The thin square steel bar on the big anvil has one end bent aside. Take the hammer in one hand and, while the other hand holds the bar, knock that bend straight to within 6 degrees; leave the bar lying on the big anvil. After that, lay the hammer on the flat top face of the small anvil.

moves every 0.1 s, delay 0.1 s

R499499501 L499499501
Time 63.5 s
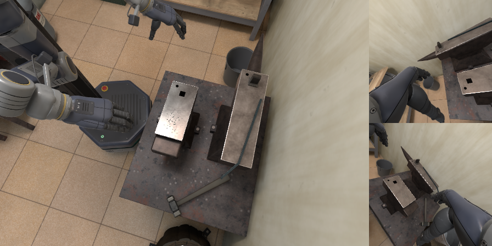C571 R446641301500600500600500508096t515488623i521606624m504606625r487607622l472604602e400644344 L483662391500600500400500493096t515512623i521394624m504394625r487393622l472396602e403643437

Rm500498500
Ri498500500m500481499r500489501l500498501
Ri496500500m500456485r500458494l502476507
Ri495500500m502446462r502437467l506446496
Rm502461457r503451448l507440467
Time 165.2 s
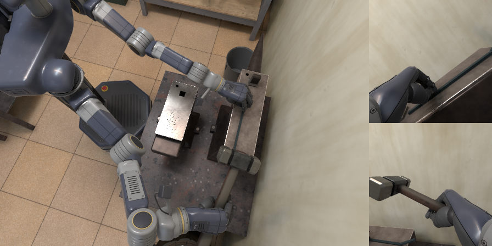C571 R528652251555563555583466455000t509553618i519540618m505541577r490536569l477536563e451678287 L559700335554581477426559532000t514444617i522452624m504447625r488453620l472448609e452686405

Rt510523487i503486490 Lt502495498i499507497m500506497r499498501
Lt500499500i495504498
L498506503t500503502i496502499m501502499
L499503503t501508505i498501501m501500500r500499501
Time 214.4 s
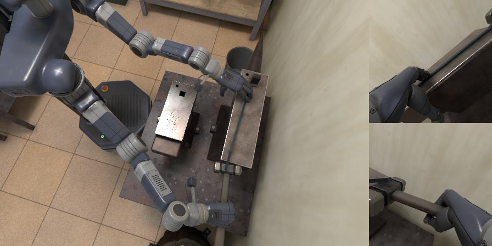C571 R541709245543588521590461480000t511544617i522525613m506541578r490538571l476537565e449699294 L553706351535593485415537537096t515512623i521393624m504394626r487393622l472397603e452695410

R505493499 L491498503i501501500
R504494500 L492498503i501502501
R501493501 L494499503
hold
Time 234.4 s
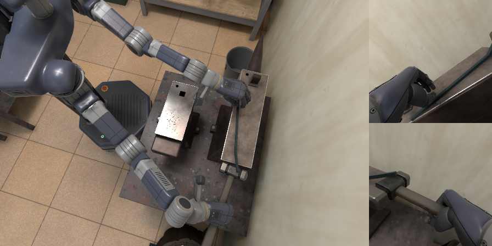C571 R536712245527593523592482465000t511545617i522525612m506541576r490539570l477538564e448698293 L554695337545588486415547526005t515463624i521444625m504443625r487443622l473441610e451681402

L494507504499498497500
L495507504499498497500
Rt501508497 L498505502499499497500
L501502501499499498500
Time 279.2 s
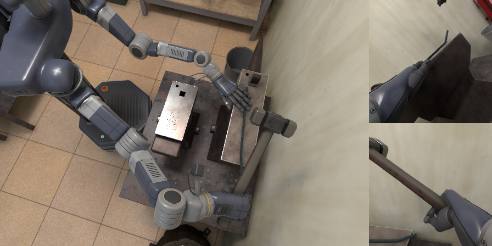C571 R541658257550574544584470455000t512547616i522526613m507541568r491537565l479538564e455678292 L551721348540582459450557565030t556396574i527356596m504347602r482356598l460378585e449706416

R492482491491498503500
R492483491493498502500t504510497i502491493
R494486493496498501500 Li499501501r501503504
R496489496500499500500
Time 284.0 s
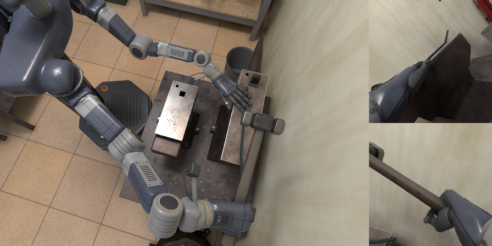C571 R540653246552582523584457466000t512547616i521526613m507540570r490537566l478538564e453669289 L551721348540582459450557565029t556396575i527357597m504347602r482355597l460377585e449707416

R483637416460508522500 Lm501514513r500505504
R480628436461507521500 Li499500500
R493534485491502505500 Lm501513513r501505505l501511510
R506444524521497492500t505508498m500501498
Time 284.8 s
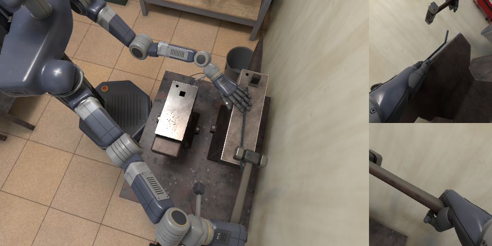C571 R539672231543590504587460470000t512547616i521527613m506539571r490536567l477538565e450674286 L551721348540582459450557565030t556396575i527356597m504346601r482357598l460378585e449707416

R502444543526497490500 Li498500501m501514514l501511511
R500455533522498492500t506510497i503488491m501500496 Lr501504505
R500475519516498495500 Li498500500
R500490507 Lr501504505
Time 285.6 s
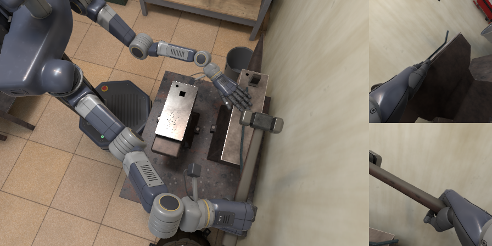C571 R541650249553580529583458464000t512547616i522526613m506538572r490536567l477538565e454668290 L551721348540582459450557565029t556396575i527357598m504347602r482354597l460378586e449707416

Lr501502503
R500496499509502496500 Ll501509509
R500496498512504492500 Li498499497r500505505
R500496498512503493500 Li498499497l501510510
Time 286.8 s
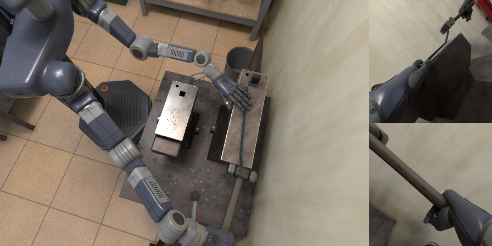C571 R536697217538591483587458475000t512547616i521525612m507538568r491537565l479538564e447691287 L551720348540582459450557565030t556396575i526354592m505348603r483353596l461378586e450708416

R509438530522496490500m500501498e506472500 Lm501511511l501508508e502492501
R506446532523496491500e504479501 Ll501508509e503489501
R504445532524497491500i502490493e504481502 Lm501512512r500503502e503489501
R503443536526497490500e506485504 Li500502503r499502502e503494501
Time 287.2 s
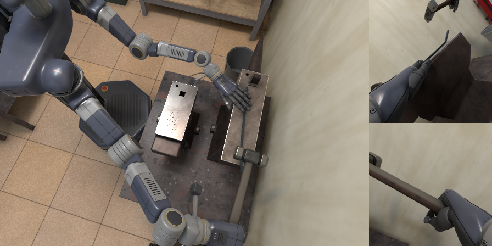C571 R540672231550586507583454468000t512547616i521526613m506538572r490536567l477537564e450678287 L551721348540582459449557565032t556396575i527354593m505346601r483357598l461375583e449706415

R502444538525497490500e506484505 Lr499501501l500511511
R501455532522497493500i503486488l502502495 Li500503505r499500501
R500470522518498495500 Li500505506m500513513l500511511
R500485511 Li499506507l500511511
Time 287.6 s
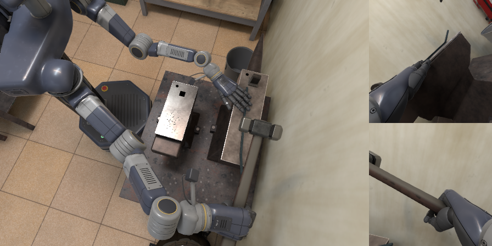C571 R541651247559576528579454461000t512547616i521527613m506538572r490536567l477538565e453673289 L551721348540582459449557565031t556396575i528354594m505346601r482356597l461376584e449706415

Ri503489491 Lr500503503l500511511
R500498501507500499500
R500497501 Lr501502503l500511511
Li498503504m501514514
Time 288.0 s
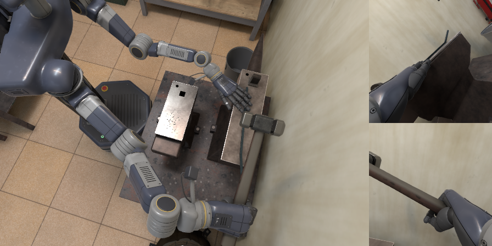C571 R541650248560574531579454459000t512546616i521526613m506538572r490536567l477538565e454673290 L551721348540582459450557565030t556396575i528356597m504346601r482356597l460376584e449707415

hold
Lr501504505l500511511
R500496502506501499500 Li497506506r501505506
R501502499504502499500 Lm501514514r501504505l500512511
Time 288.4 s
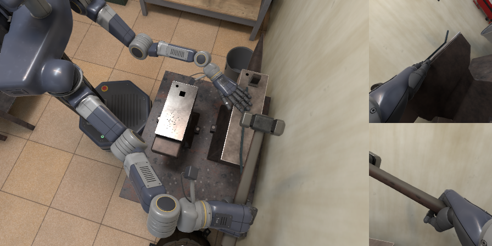C571 R541649248560574531578453459000t512546616i522526613m506538572r490536567l477538565e454673290 L551721348540582459450557565030t556396575i528357597m504346601r482355597l460377584e449707415

R498546466489504507500 Li497505504
R494600427471506517500 Li497502502
R485640415459508523500 Li498502501
R480634434459507522500 Li498501501l501510510
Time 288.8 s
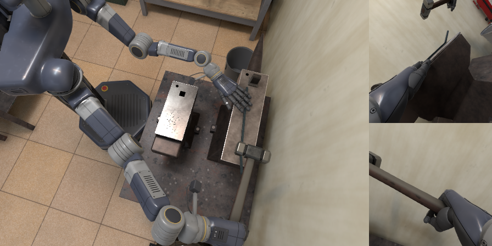C571 R539680226547588498584454470000t512546616i521527613m506538572r490536567l477538565e450678287 L551721348540582459450557565029t556396575i527358598m504347602r482355597l460379586e450706415

R492541482489502507500 Lr502504505
R505447520520497493500i502492493m500501498 Ll502510510
R510426532525496489500t505510496r500501496l501502494 Li498502502m502513513r501504504
R510437532522497489500i502490492l501501495 Lr501505505l501510510
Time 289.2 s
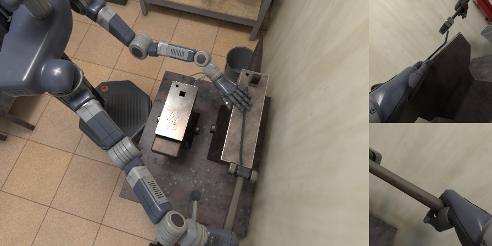C571 R537688221543590489586456473000t512546616i522526613m506538572r490536567l477538565e448685286 L551721348540582459450557565029t556396575i527358598m504347602r483354597l460378586e449706415

R506446532522497490500m501501496 Lm502513512
R503448534524497490500 Ll502510510
R503444538525497490500
R502444539526497490500
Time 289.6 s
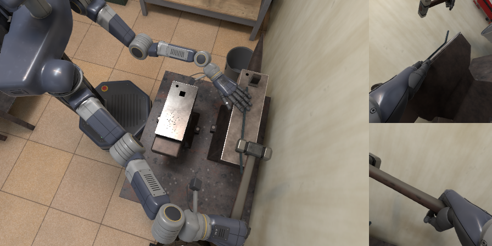C571 R541666236555583512581452466000t512547616i521527613m506538572r490536567l476538565e451678288 L551721348540582459450557565029t556396575i527358597m504347602r483356598l460377585e449707416

R501456533522498492500
R500477517515499496500 Lr500503504
R497536473495502506500
R493597429473505516500
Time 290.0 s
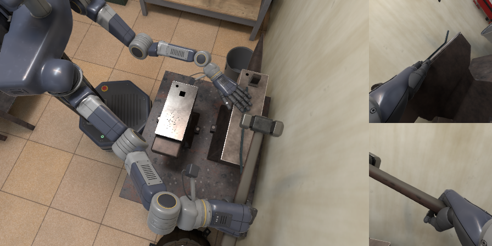C571 R542652247560576525578451461000t512547616i521527613m506538572r490536567l476538565e454674290 L551721348540582459450557565029t556396575i527358597m504347602r483355597l460377585e449706415

R485641415460508523500 Lr500504504
R481635433459507522500e478567503
R492541481488502507500e490526501 Li497501502r500504504e502495502
R506448519520498493500e504471496 Lr500504504
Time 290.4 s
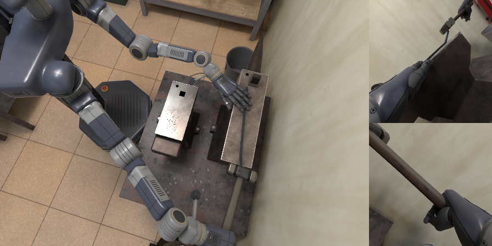C571 R535703216537589475588458477000t513548616i522525612m507539569r491535567l479537568e447692287 L551721348540582459450557565029t556396575i527357597m504347602r483355597l460377585e449708415

R511425531526496489500m500501498r499501495l501502494e508461497 Li497501502l501511511e502491501
R510439532523496490500m500500497l502501496e506473500 L495531500i497501501r500504505e503490500
R505443530522497491500t505510497r500502495e505478501 Li497500500r500504505l501511511e502488501
R504449533524497491500 Li497501501r500504504
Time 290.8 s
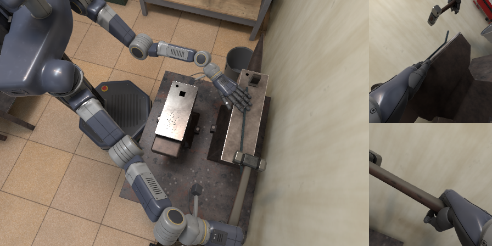C571 R539676228549587499583453469000t512547616i521527613m506538571r490536567l477538565e449681287 L551721348540582459450557565029t556396575i527357598m504347602r482355597l460377585e449707416

R505444537525497490500 Li497500500r500504505
R502445540526497490500
R500457532522497492500
R500471522517498495500 Lm502512513r500504504
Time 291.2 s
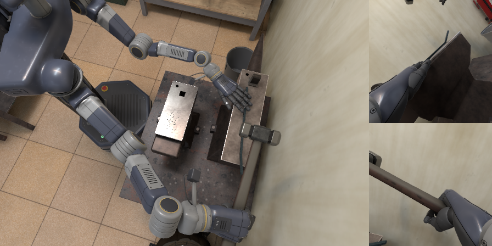C571 R542654245559577523578452461000t512546617i521526613m506538571r490536567l477538565e453676289 L551721348540582459450557565029t556396575i527357597m504347602r482354596l460377585e449706416

R500486510512500497500 Lr500503504
Lr500504505
Li498500499l501512511
Lm502514514r500507507
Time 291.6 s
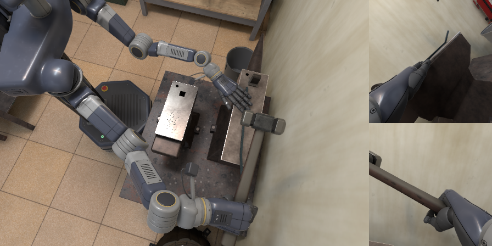C571 R542649249561573529577452458000t512546617i521526613m506538571r490536567l477538565e454675290 L551721348540582459450557565030t556396575i527357598m504345601r482353595l460377585e449706416

R500497501 Lm502514514
hold
Lm502513513
R499497499
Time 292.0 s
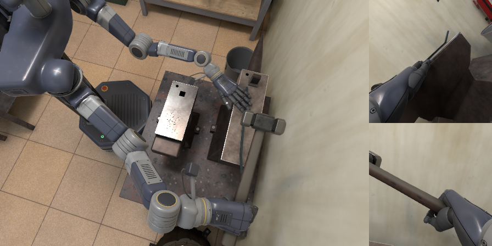C571 R542649249562573529577452458000t512546617i521526613m506538571r490536567l477538565e454675290 L551721348540582459450557565030t556396575i527357597m504346602r482356598l460378586e449706416

R498504493505501500500 Li498499500r501504504
R496549462490504507500 Lm502513512
R493605429472506517500
R486644421459507524500 Li498499499
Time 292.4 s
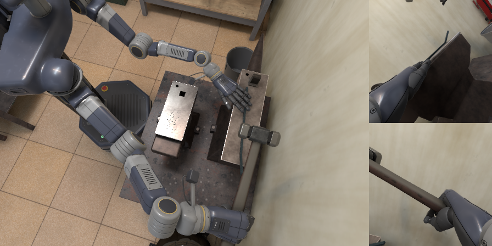C571 R540664237557581514579451463000t512547617i521526613m506538571r490536567l477538565e453677289 L551721348540582459450557565030t556396575i527357597m504346602r482356598l460378586e449706416

R482635440459506522500 Li498500500
R493540484489502507500
R506448518520498493500 Lr500504505l502511511
R510425529525496489500m500501499l501502493 Li497500500
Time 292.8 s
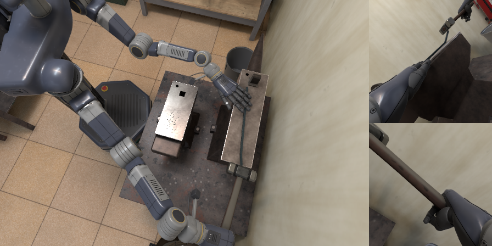C571 R536698218540590481586457475000t512547617i522525612m506538568r490536565l479538564e447693288 L551721348540582459450557565030t556396575i527356597m504347602r483356598l460378585e449706416

R509435529522497489500t506511495l501501495 L494531501r500504505l502510511
R505443530522497490500t506511496m501501496 Li497500499r500503504
R503446532524497490500 L494531500l502511511
R504443537525497489500 Ll502513512
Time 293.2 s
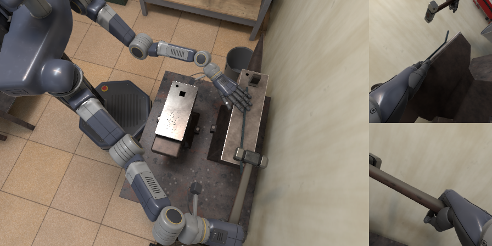C571 R540673231552585506581452467000t512547616i521526613m506538572r490536567l476537565e450681287 L551721348540582459450557565030t556396575i527357597m504347602r482354597l460376584e449706416

R502443537525498490500 Lm502512512r501503504l502512512
R501455531522498492500 Li497500501
R499475517515499496500 Lr500504504
R497536475495502506500 Li497500500r500505506
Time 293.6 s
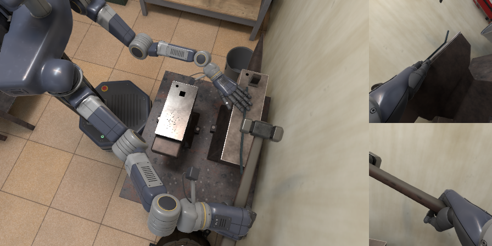C571 R541652246561575526577451459000t512547616i521526613m506538572r490536567l476537565e454675290 L551721348540582459449557565030t556396575i527356597m504347602r482352595l460377585e449706416

R494600434473505516500 L495532500i497499499r500506507l502511511
R486644421460507523500e477558494 Lr501506507l502510510
R482638439459506522500e477570505 Lr501507507e502498501
R493541483489502507500e490522504 Li497501500m502511511e501491502
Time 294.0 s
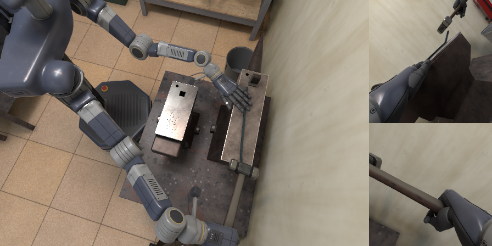C571 R537697219541589482586455475000t513548616i522526613m506538570r490536567l477537565e448688287 L551720348540582459450557565029t556396575i527356597m504347603r482353595l460377586e450707416

R506447517519498493500e504466496 Li497501501r501507507
R511426527525496489500t504509496m500501499l501502494e509461495 Li497500499r500507507e501492502
R509438528523496490500m500501498l502502495e507472499 Li497499498m502510510r500508507l501509509
R505442529522497491500l502502495e505477501 Lr500506505e502492500
